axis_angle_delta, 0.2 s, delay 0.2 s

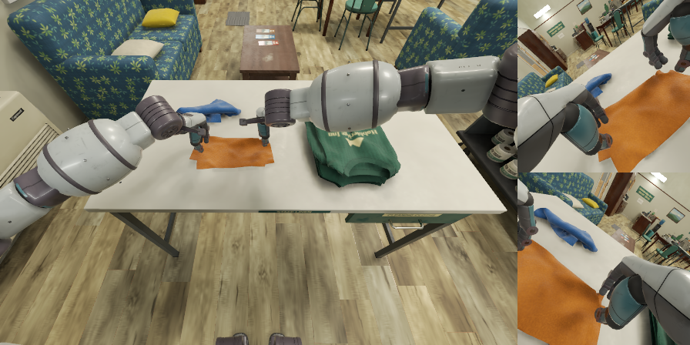R 748 -21 860, 1 1 -100, 99 10 1, 29, tips 22 33 153, 29 82 155, 6 83 154. L 714 209 863, 3 -1 -100, -99 13 -3, 24, tips 21 -36 153, 30 -80 154, 6 -80 155. Base. Head 0 55. Camera 192 -1 1424, 57 0 -82, 0 -100 0

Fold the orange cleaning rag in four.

right position: -4.3 -1.4 -0.2; rotation: -0.39 -0.59 0.70 0.5; thumb: 0.0 0.0 0.0; middle: 0.0 0.0 0.0
left position: -3.1 0.0 -0.2; rotation: -0.02 -0.02 1.00 8.0; gripper: 2.3; thumb: 0.0 0.0 0.0; index: 0.0 0.0 0.0; middle: 0.0 0.0 0.0
base: 0.0 0.0 0.0
head: 0.0 -0.1
